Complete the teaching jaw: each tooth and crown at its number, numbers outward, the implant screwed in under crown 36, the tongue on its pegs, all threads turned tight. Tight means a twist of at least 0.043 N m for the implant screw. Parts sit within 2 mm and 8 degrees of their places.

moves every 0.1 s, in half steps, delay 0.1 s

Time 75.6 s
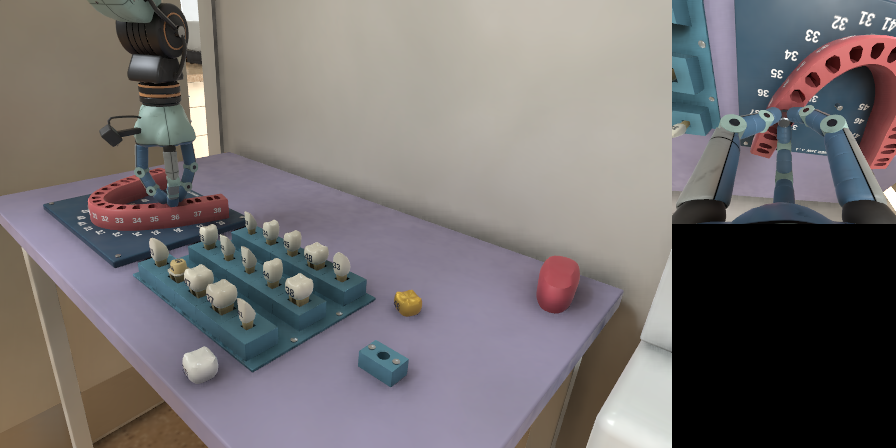C523 R434566430500600500472500596009t500488647i511506646m489507646e410453365

R500500500500594500500
R499500501500578500500t500514493i482490489m515489490
R499500501500562500500t500512494i484494491m511489492
R499500501500546500500i482495491m512488492
R500500500500532500500t500514492i480494489m513486489
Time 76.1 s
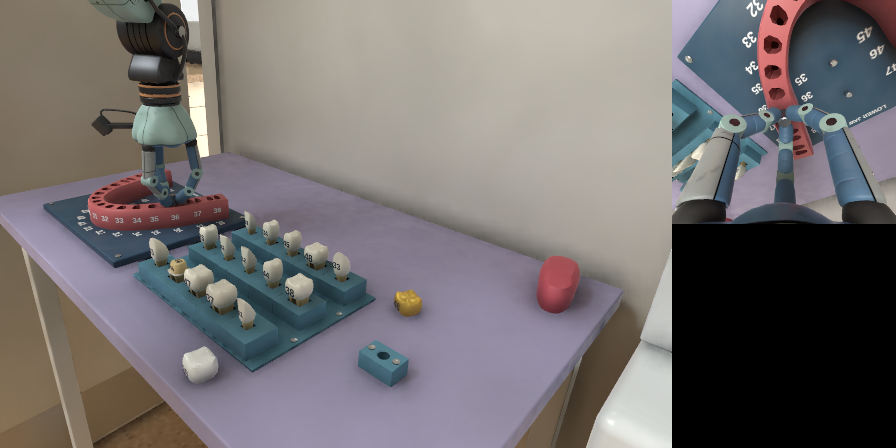C523 R434566430500600500544500590009t500488647i512504646m491509646e410453365

R500500500500516500500t500516492i478493488m515484488
Rt500517491i477493487m516483487
hold
Ri477494487
R500500500500504500500
R500500500500518500500i476495487m515482487
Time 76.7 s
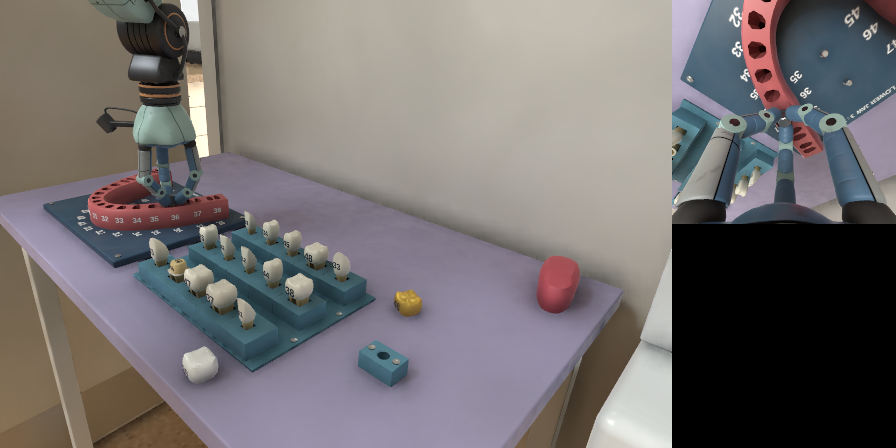C523 R434566430500600500553500585009t500488646i512504646m490509646e410453365

R500500500500530500500
R500500500500524500500
Ri476496487m514480486
hold
hold
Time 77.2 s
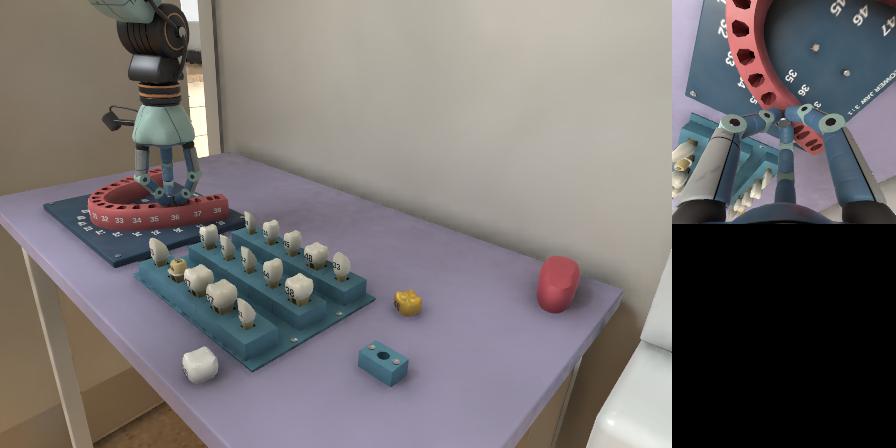C523 R434566430500600500565500576009t500488646i512504646m491509646e410453365

R500500500501518499500t501516491i476497487m514479486
R500500500500534500500
R500500500500524500500t501516491i475498487m513478486
hold
hold
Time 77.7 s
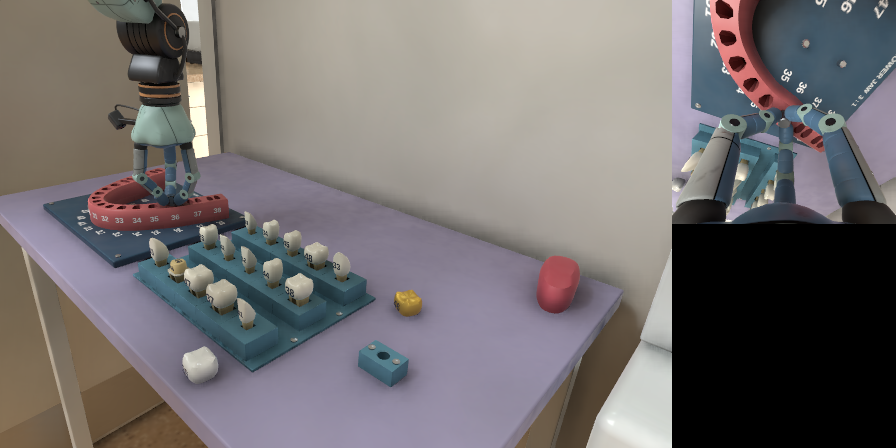C523 R434566430500600500576500565009t500488646i511503646m490509646e410452365

R503500500500518500500t501516491i475500487m513477486
R503500500500534500500
R501500499500526500500
Rt501516492i476502488m513476486
hold
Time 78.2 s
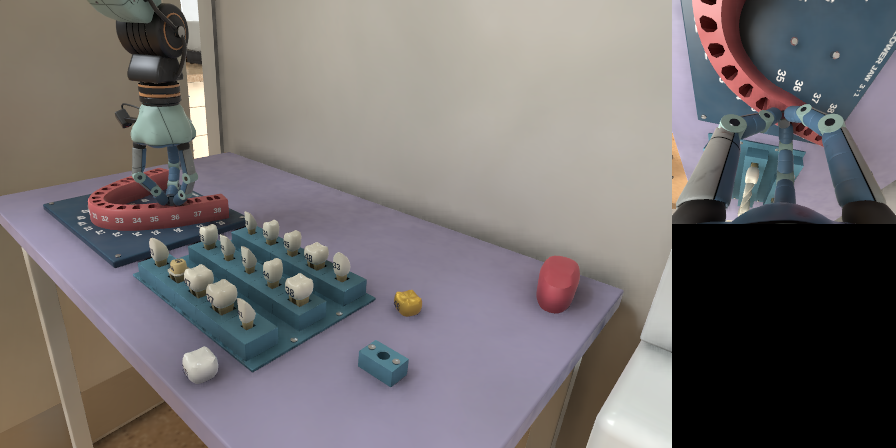C523 R434566431500600500585500552009t500488646i511503646m490509646e410452365

hold
R500500497500518500500t501517491i482492489
R501500501500532500500t501517490i500486498m515496492
R503500503500524500500t500516491i502486499m518503493
R503500503500510500500
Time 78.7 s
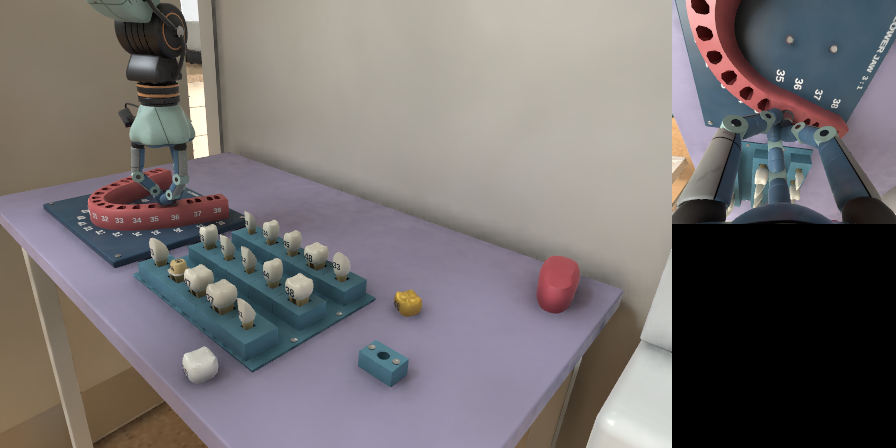C523 R434566430500600500592500539008t500490646i489508637m490493642e410452365

Ri502487498
Rm518502492
Rt500501498i512499507m497511504
Rt500495499i509497503m500509501
Rt500495499m500509501
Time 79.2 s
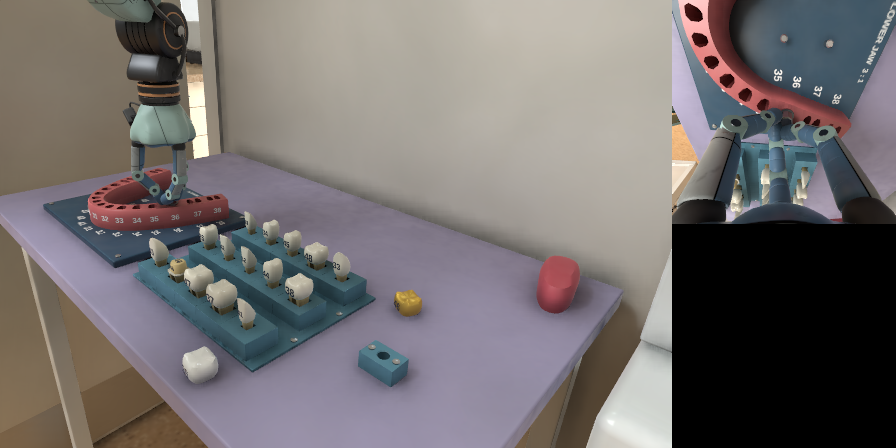C523 R434565430500600500593500537009t500488646i491509638m488496644e410452365

Rt500494499i508496502m500509500
Rt500494499i509497502m500509500
Rt500491500i510497503m499509500
Rt500493501i511498504m498509501
Ri513499506m496507501
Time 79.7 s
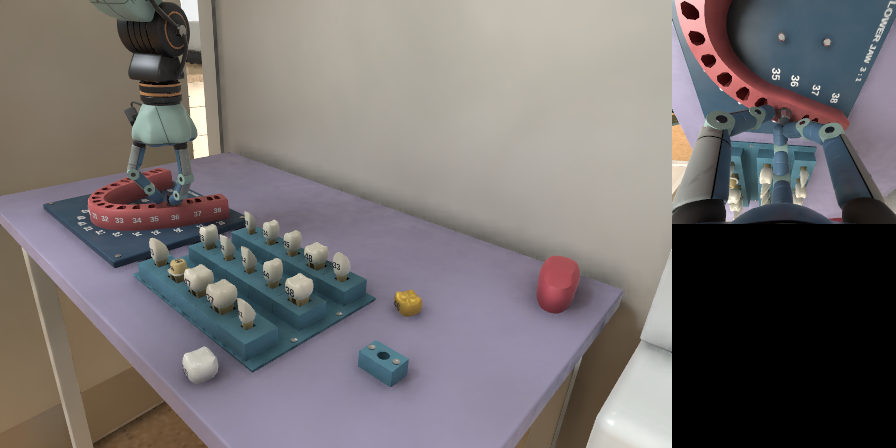C523 R434565430500600500593500537018t500477645i495510637m485505644e410452365

Rm495506501
Rt500500501i513499506m494505501
Rm493505501
Ri513499506m493505501
Ri513499505m493504501
